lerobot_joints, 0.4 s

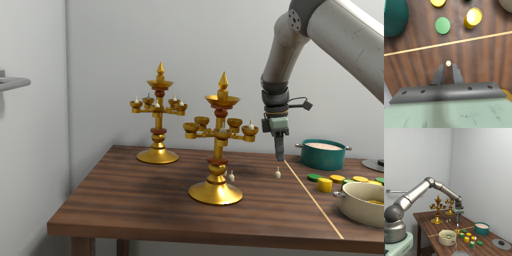R joints 11 54 -32 76 19 59 -84, 557 -335 69, -13 -11 -98, -66 75 0, 20. Torso joints 480. Base. Camera -4 566 376, 71 -67 -23, -68 -73 5
{"j1.pos": 10.7, "j2.pos": 53.8, "j3.pos": -32.4, "j4.pos": 76.3, "j5.pos": 18.7, "j6.pos": 59.1, "j7.pos": -83.5, "grip.pos": 18, "t1.pos": 480.1, "forward.pos": 0.0, "left.pos": 0.0, "turn_left.pos": 0.0}

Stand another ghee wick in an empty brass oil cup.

{"j1.pos": 11.1, "j2.pos": 55.9, "j3.pos": -31.2, "j4.pos": 76.7, "j5.pos": 19.2, "j6.pos": 56.6, "j7.pos": -83.3, "grip.pos": 18, "t1.pos": 480.1, "forward.pos": 0.0, "left.pos": 0.0, "turn_left.pos": 0.0}
